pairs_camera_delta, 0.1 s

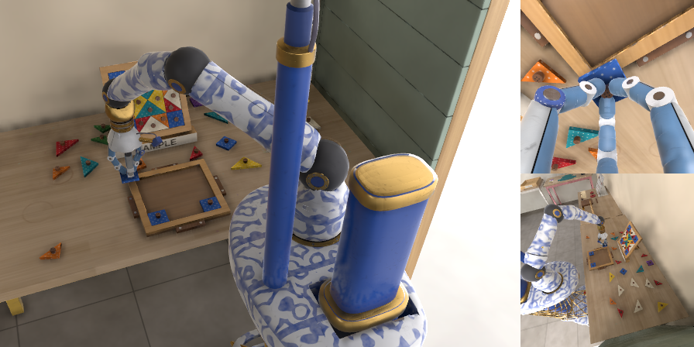R -362 -9 1547, -4 76 65, -64 48 -60, 8, tips 0 -11 146, 9 5 146, -12 7 146. Base. Camera 1107, 4 -74 -67

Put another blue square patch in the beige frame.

position x=+32 y=+3 z=+10 rotation rx=+0.5 ry=-0.9 rz=-1.2 grip=-8 thumb thumb_x=+0 thumb_y=+10 thumb_z=-5 index index_x=-13 index_y=-8 index_z=-8 middle middle_x=+13 middle_y=-7 middle_z=-7
